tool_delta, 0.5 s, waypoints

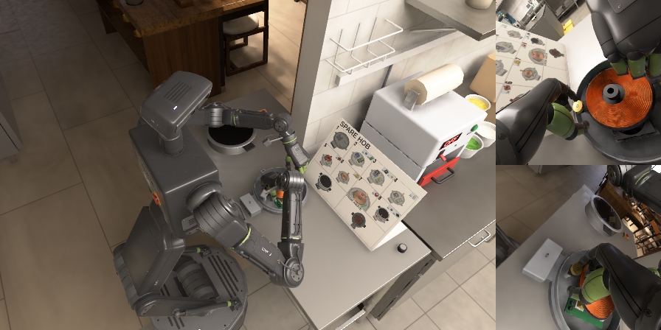R 103 1149 824, 0 100 1, -52 -1 85, 25, tips 15 21 124, 15 80 126, 6 43 75, -10 40 66, -22 39 60. L 213 1144 931, 1 100 0, -66 1 75, 26, tips 15 -21 124, 14 -81 126, 7 -44 74, -10 -41 66, -21 -39 59. Base. Camera 1205, 2 76 65, 100 -2 0

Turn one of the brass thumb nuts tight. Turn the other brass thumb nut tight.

R495512500500500501494t500499500i500487498m500500500r500500499l500500500 L505489501499500501494t500500500i502512499m500500500r500500500l500500500 B500500500
